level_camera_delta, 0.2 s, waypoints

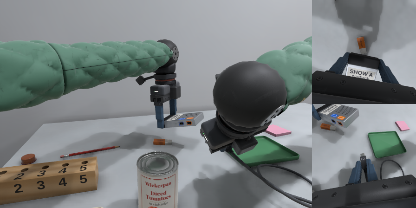R 158 204 395, 17 71 69, 93 -35 12, 15. L 35 218 593, 5 100 -2, 53 -1 85, 74. Camera 1101, 0 26 96, 100 1 0

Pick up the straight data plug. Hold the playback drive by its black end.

R493498499501503495485 L515505467496471492490
